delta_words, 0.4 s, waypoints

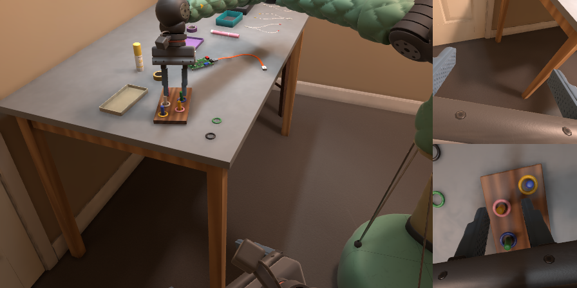R -115 516 894, -1 94 -34, -100 0 1, 39. L -8 450 292, -58 47 67, 76 2 65, 110. Camera 591, 0 62 79, 100 0 0

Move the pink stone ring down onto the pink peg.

R right 8 down 8 near 6 ccw 1 L right 0 tipaway 0
